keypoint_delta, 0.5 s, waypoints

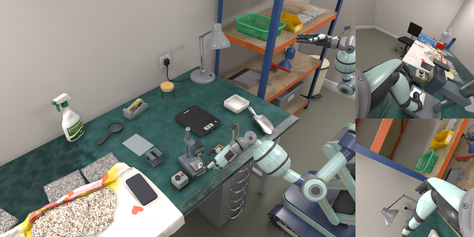R 644 695 1432, -100 -4 -7, -8 26 96, 96, tips 15 -12 123, 21 106 124, 4 106 125, -13 107 122. L 84 971 848, -72 58 38, 40 -10 91, 26, tips 16 -18 106, 16 -75 107, 6 -44 74, -10 -40 66. Camera 1072, -2 65 76, 100 4 0

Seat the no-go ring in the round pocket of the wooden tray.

R500500500 L460528532534557458544551464t501501500i500500500m500500500r500500499
